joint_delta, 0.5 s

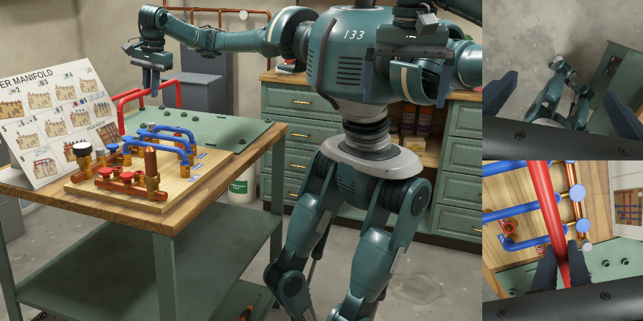R joints 55 75 -37 109 80 -111 -2, 401 -427 1068, 6 -11 -99, 48 -87 13, 15. L joints 127 78 -87 129 -57 115 -86, 270 309 1186, 0 1 -100, 58 -82 0, 110. Torso joints 432. Base. Camera 968 781 1399, -55 -74 -39, -81 59 0

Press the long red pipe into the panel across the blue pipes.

R578393351473449543583493 L501500501499502501501500 T499 B500500500
